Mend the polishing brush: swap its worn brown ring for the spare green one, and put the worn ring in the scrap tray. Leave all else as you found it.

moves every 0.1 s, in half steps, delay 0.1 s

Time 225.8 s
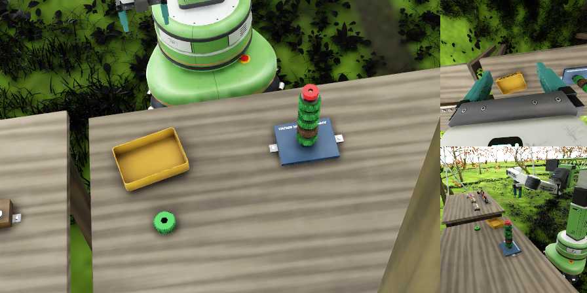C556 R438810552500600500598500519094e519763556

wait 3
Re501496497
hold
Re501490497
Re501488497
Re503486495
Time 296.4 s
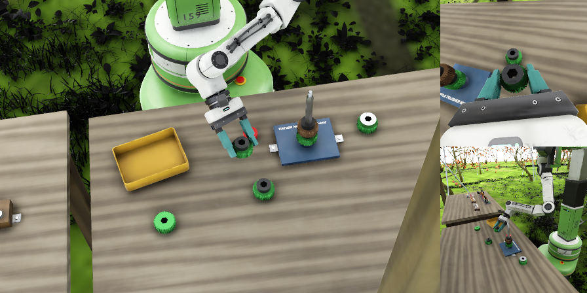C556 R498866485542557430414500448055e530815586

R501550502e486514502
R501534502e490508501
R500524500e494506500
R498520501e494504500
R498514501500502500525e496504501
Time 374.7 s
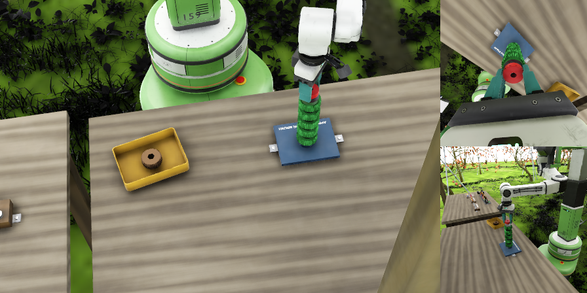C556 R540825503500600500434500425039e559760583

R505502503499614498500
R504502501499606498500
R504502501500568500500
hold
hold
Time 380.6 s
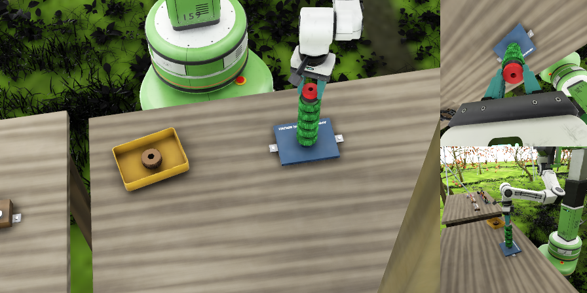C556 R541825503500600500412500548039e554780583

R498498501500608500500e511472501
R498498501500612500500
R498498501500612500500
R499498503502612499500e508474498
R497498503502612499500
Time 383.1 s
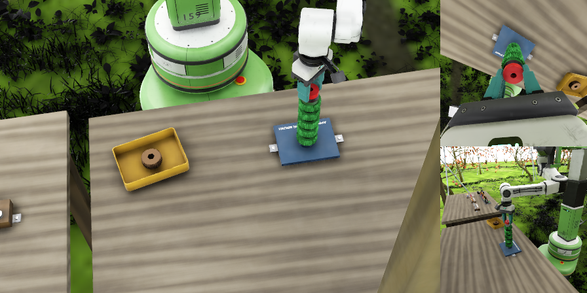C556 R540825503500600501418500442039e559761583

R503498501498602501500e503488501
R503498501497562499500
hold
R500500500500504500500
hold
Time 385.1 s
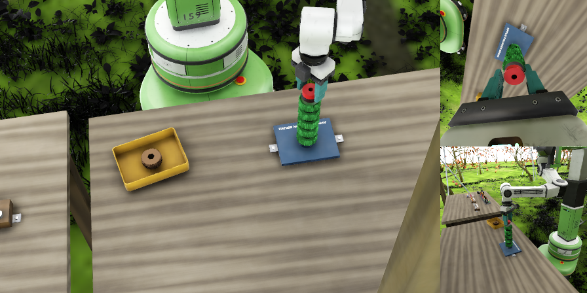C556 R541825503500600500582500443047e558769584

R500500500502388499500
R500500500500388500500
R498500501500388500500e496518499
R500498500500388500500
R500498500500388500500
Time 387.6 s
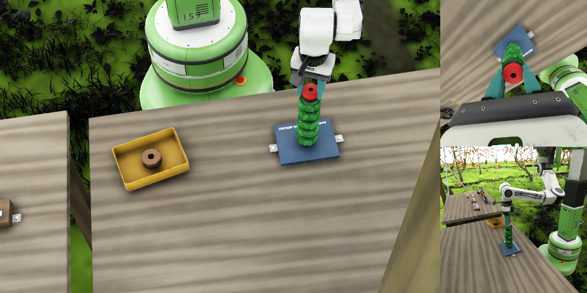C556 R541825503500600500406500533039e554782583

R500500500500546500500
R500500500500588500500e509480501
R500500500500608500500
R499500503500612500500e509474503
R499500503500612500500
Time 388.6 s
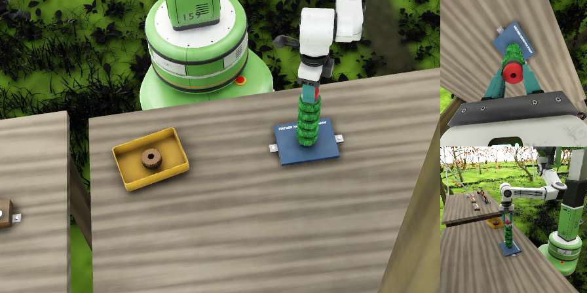C556 R541825502500600500552500586039e557771583

R497500505500612500500
R499500504502614499500e505482503
R499500504502614499500
R500500506502612499500e505480503
R500500506502612499500
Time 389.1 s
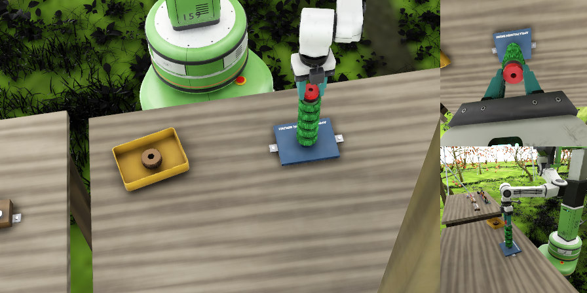C556 R540825502500600499600500498039e558767583

R500500506502612499500e504480501
R500500506502612499500
R502500506501612497500
R502500506501612497500e503486503
R502500506499612498500
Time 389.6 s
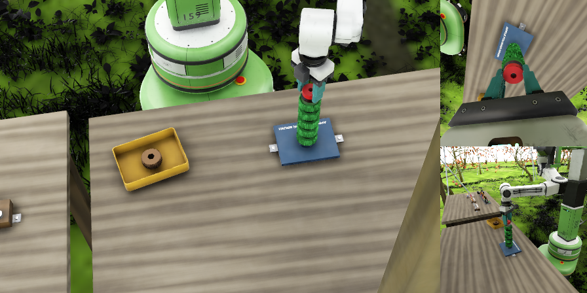C556 R540825502499600500549500413039e559763583

R504500505499612498500e503486503
R503500503499612498500
R503500503499610498500e503486501
R503500503499612498500e501500504
R503500503499612498500e499514504
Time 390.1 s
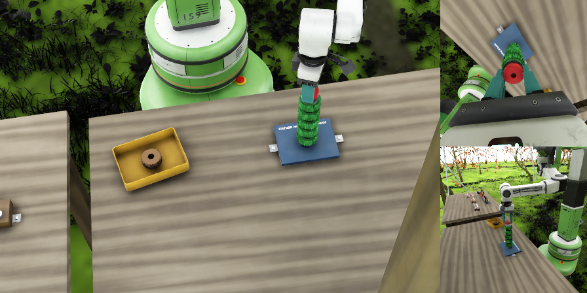C556 R540826503500600500450500413039e559760583

R503500503500612500510
R503500501500612500508
R503500501500604500500e502488499
R503500501498566501500
R500498500498524501500
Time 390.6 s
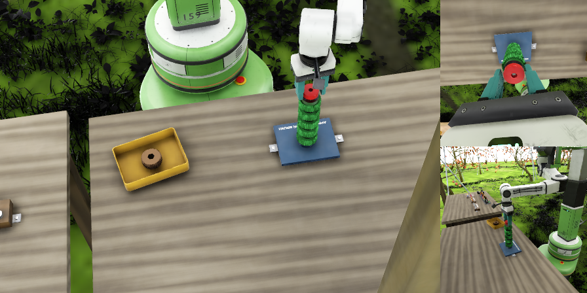C556 R541826503500600500401500485047e560760583

hold
hold
hold
hold
R500500500500454500500
R500500500500408500500
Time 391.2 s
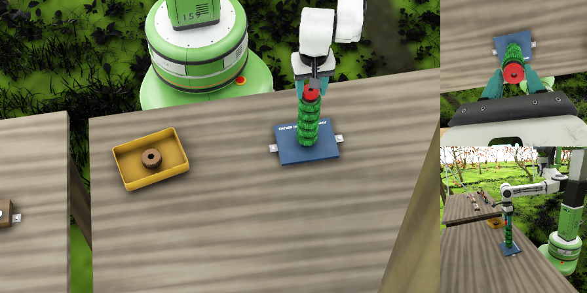C556 R541826503500600500403500474047e560761583

R500500500500390500500e498510501
R500500500500388500500
R500500500500388500500
R498500501500388500500e498510501
R499498503500388500500
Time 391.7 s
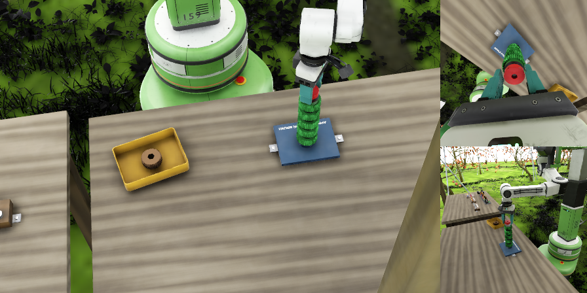C556 R541826503500600500473500404047e559764583

R501498502502388499500
R500500500500388500500e497512499
R499500498500388500500
R501500502500388500500
R500500500500388500500
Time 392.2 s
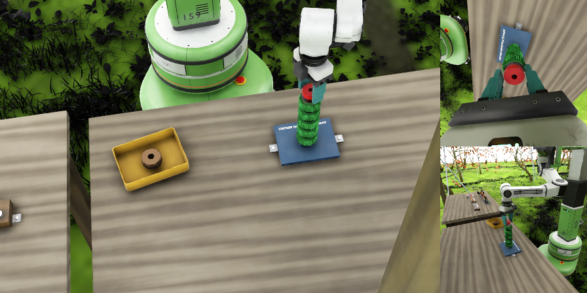C556 R541826503500600500569500428047e558769584

R500498500500388500500e496516499
R498500501500388500500
R500498500500388500500
R500500500500388500500e494516496
R500500500500388500500
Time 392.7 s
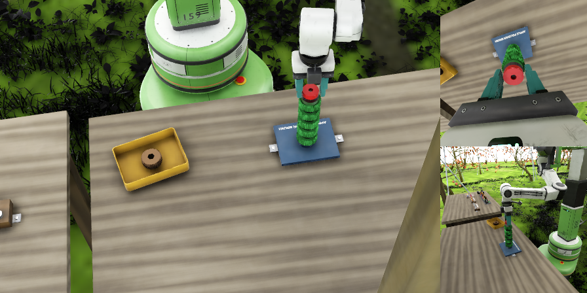C556 R541826503500600500597500523047e557774584

R498500501500390500500
R498498501500390500500e491524499
R500498500500388500500
R500500500500388500500e497506499
R500500500500388500500e502496499
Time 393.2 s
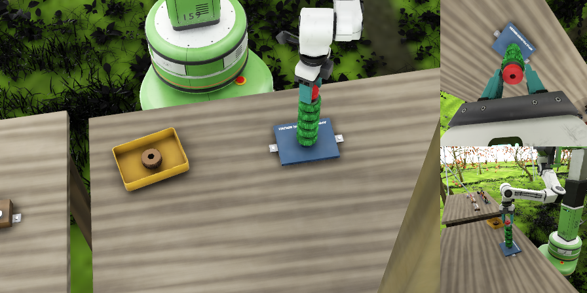C556 R540826503500600500530500595047e555779583

R500498500500388500500
R500500500500388500500e501498502
R500500500500388500500e503494501
R501498502500388500500
R498500501500388500500e491524499
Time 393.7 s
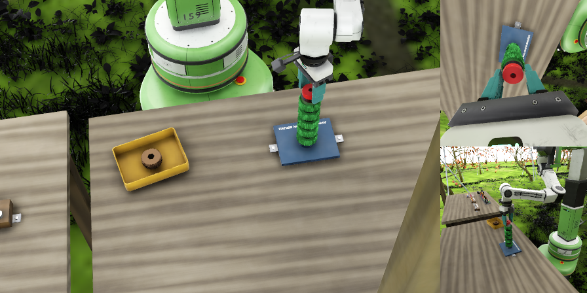C556 R541826503500600500433500574047e554780583

R498500501500396500500
R500498500500434500500
R500500500500476500500
hold
R500500500499500498485
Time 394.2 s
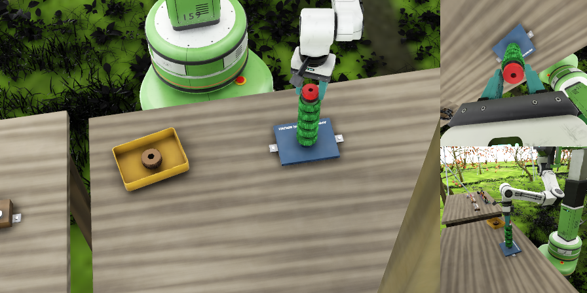C556 R541826503500600500406500533047e553784583

hold
hold
hold
hold
hold
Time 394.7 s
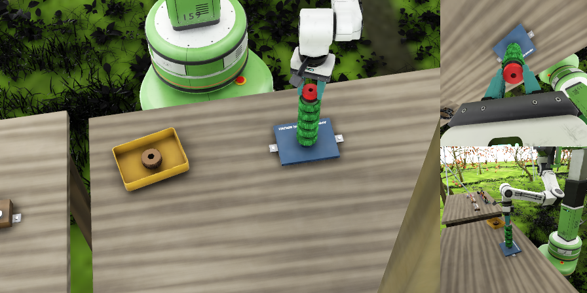C556 R541826503501600500406500533038e553784583

R500500500500508500500
R500500500500546500492e507484502
R500500500501588502500
R500500500501608502500
R498500501500612500500e511472503
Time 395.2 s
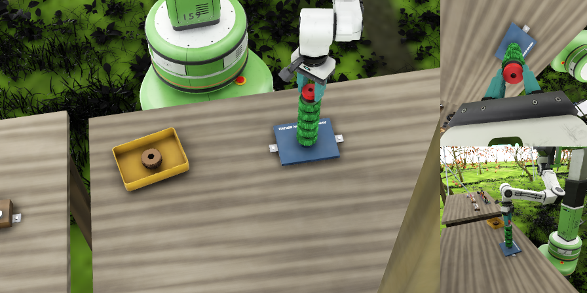C556 R541826503500600500436500577038e554780583

R498500501500612500500
R499500503500612500500
R499500503502612499500e508474499
R497500503502612499500
R497500503502612499500
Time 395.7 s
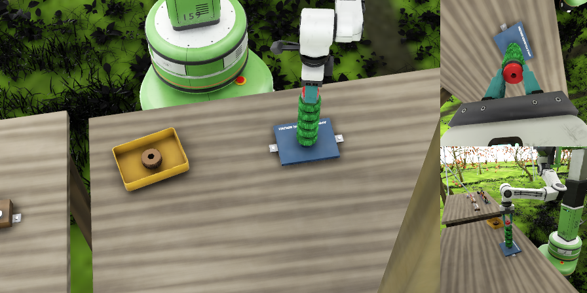C556 R541826502500600499533500594038e557773584

R497500505502612499500e506478500
R497500505502612499500
R497500505502612499500
R498500507502612499500e505480503
R500500506502612499500
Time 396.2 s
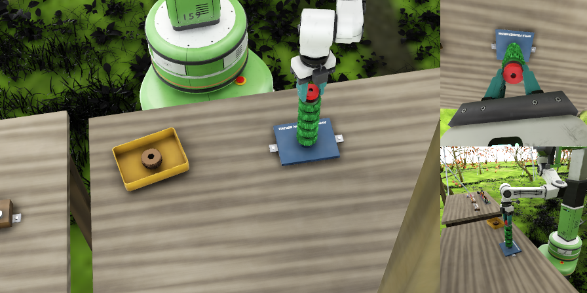C556 R541826502500600500598501519038e558768583

R500500506501612497500
R500500506501612497500e505482503
R500500506499612498500
R502500506499612498500e504480501
R502500506499612498500
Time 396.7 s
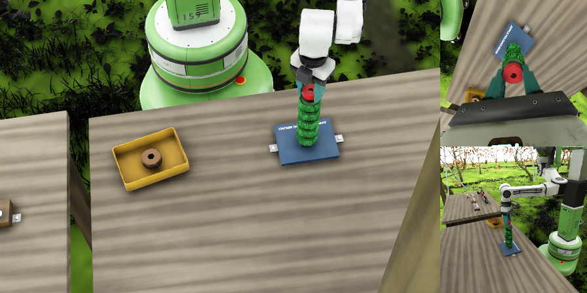C556 R540826502499600500566500425038e559764583

R502500506499612498500
R504500505499612498500e503486503
R504500505499612498500
R503500503499612498500
R503500503499612498500e503486501
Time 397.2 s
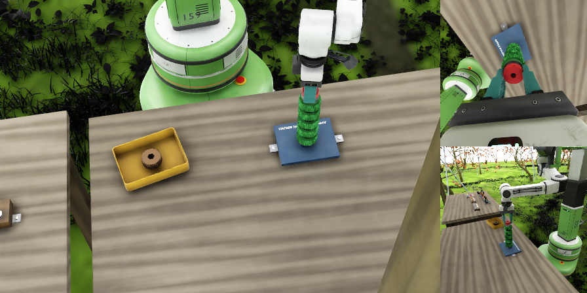C556 R540826503500600500469500405038e559761583

R503500503499612498500e501500502
R503500503500612500510e499514504
R503500501498612501509
R503500501498604501500
R503498501500566500500
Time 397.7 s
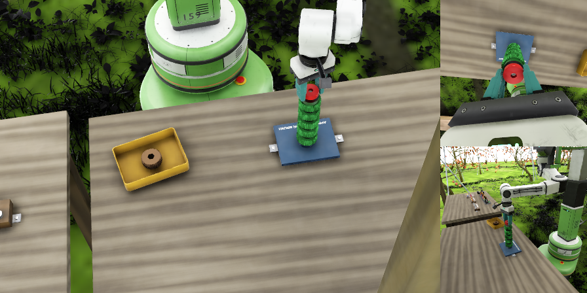C556 R541826503500600500403500476048e559761583

R500498500500524500500
hold
hold
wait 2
R500500500500454500500
R500500500500408500500e499508503
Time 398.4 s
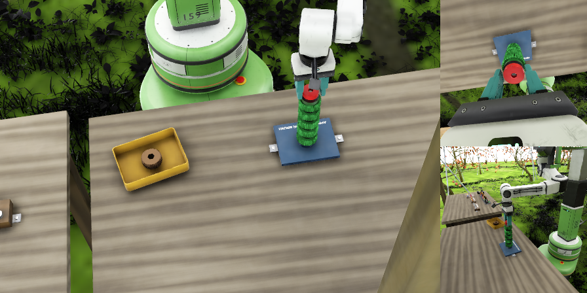C556 R541826503500600500402500483047e559762583

R500500500500390500500
R500500500500388500500
R498500501500388500500e498510501
R500498500500388500500
R501498502500388500500
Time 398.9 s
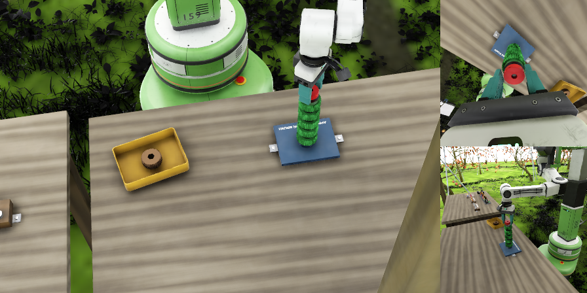C556 R541826503500600500463500407047e559765583

R501500502500388500500e497512499
R498498501500388500500
R498500501500388500500
R500500500502388499500
R500500500500388500500e496516499
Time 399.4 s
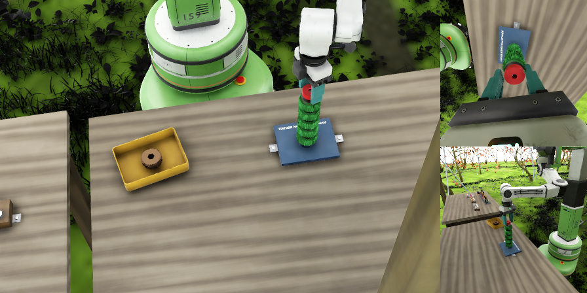C556 R541826503500600500561500421047e558770584

R500500500500390500500
R500498500500390500500
R500500500500388500500e494516496
R498500501500388500500
R500498500500388500500
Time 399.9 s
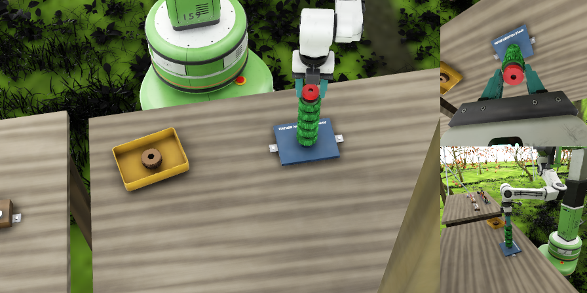C556 R541826503500600500599500512047e556775584

R500500500500388500500
R500500500500388500500e493518498
R498500501500388500500
R500498500500388500500e500498500
R500500500500388500500
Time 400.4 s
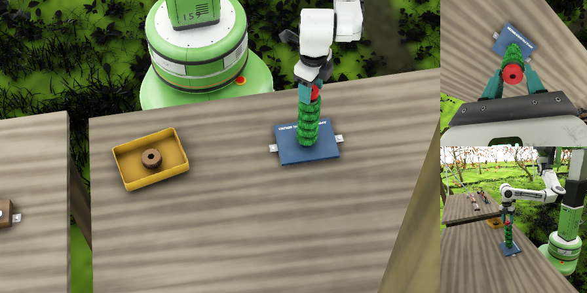C556 R541826503500600500540500592047e555779583

R501498502500388500500e502496499
R498500501500388500500e503496501
R500498500500388500500
R500500500500388500500e491520499
R498500501500388500500
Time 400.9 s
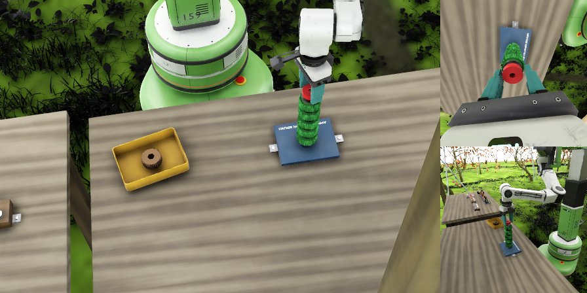C556 R541826503500600500441500581047e554781583

R500498500500396500500e489524499
R498500501500434500500
R500500500
hold
R500500500500500500481
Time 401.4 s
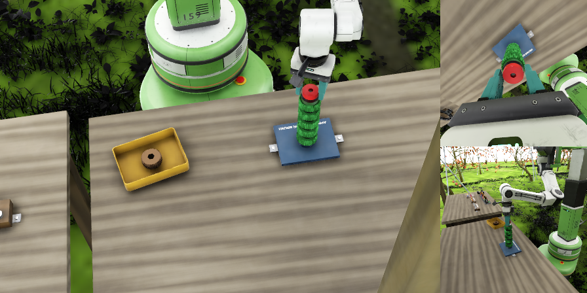C556 R541826503500600500406500533047e552785583

hold
hold
hold
hold
hold
R500498500500508500500
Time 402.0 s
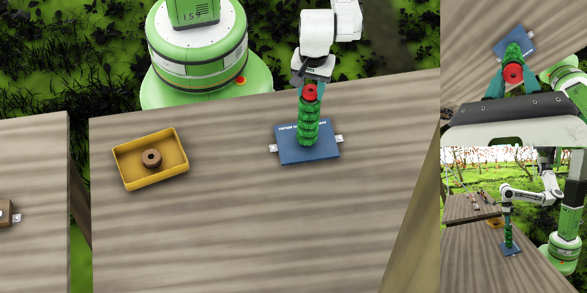C556 R541826503500600500406500533039e552785583

R500498500500546500500
R500498500500588500500e512476505
R500498500500608500500
R498498501500612500500e512474505
R498498501500612500500
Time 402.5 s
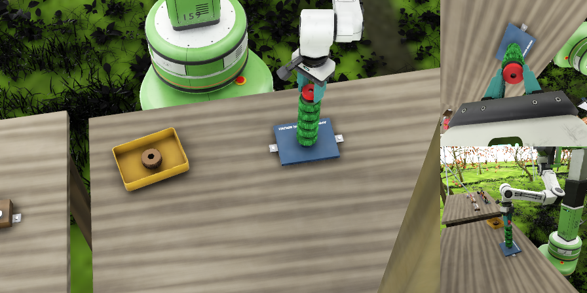C556 R541826503500600500444500583039e554780583

R499498503500612500500e511472503
R499498503500612500500
R497498503500612500500e509474503
R497498503500612500500
R497498505500612500500
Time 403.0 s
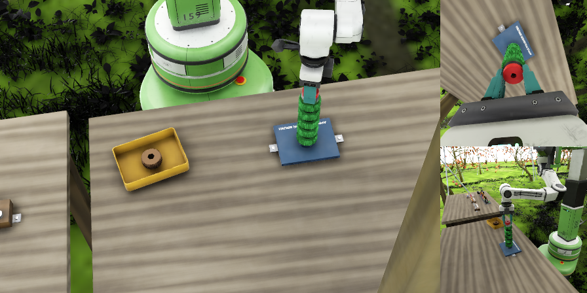C556 R541826502500600500543500590039e557773583

R497498505500612500500e507476502
R497498505500614500500
R498498507500614500500
R500498506502612499500e505482503
R500498506502612499500
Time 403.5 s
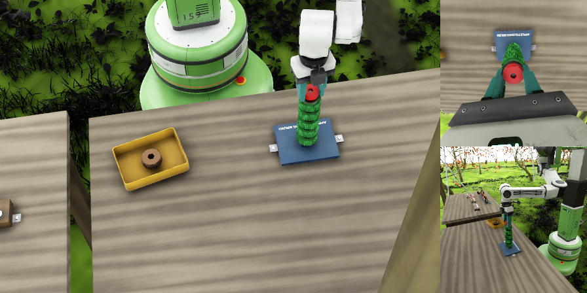C556 R541826502500600499600500509039e558768583

R500498506502612499500e504480501
R500498506502612499500
R502498506502612499500
R502498506502612499500e504480501
R502498506501612497500
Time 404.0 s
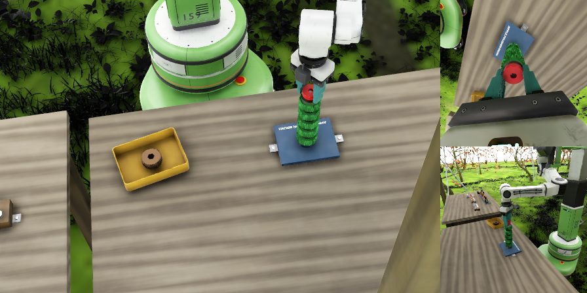C556 R540826502500600500558500419039e559764583

R504498505501612497500
R504498505499612498500e503486501
R503498503499612498500
R503498503499612498500
R503498503499610498500e503486501
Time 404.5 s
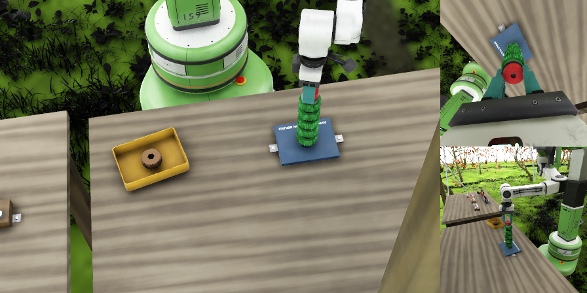C556 R540826503499600500459500409039e559761583

R503498501499610498500
R503498501499612498500
R503500501500608500500
R501500502500570500500
hold
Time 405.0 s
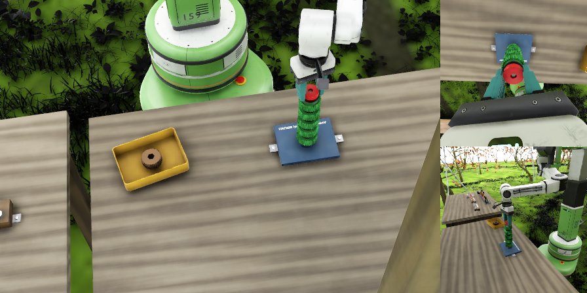C556 R540826503500600500402500480040e560759583

R501500502500510500500
hold
hold
R501500502500504500516
hold
hold
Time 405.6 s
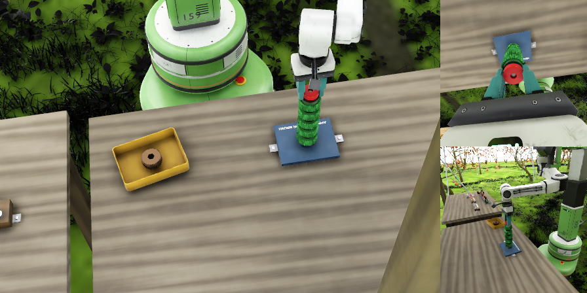C556 R540826503500600500401500485039e560759583

hold
hold
hold
R500496500500500500515
R500478500e499502498
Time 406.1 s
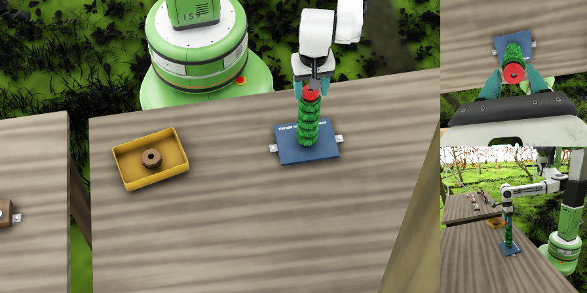C556 R541826503500600500401500487063e560759583

R503458501e501500502
R511440509500496500500e502504514
R525430519500490500500e504500520
R549444535500480500500e508496537
R570466549500472500500
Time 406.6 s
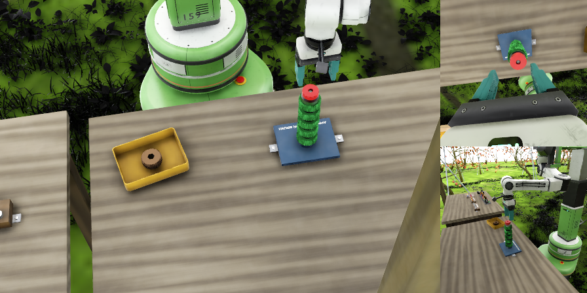C556 R546812507500600500402500479070e561759588

R582482558500466500500e508506563
R579488556502468499500e504510559
R563494545502476499500e503502541
R543496530500482500500
R521498514
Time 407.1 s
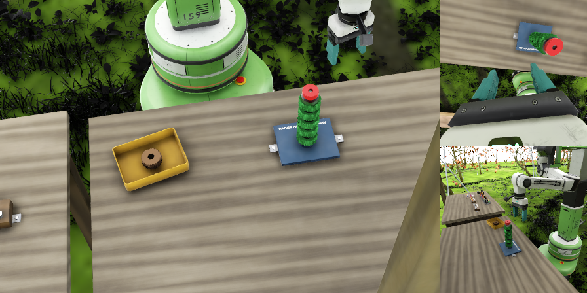C556 R564809519500600500411500455070e562760601

hold
hold
hold
hold
hold
